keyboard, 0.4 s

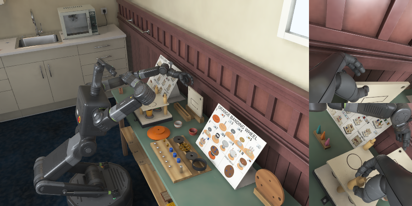R -142 933 1664, 0 100 0, 68 0 73, 18, tips 15 31 124, 23 64 125, 6 63 125, -10 43 56, -22 41 51. L 221 893 1766, 46 57 -68, -86 9 -50, 31, tips 15 -23 124, 24 -70 125, 6 -70 125, -10 -40 66, -21 -39 59. Base. Camera 1120, -2 51 86, 100 4 0

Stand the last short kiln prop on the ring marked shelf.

R> f1 z4 thumb -1 -16 5 index 1 10 3 middle 0 8 3
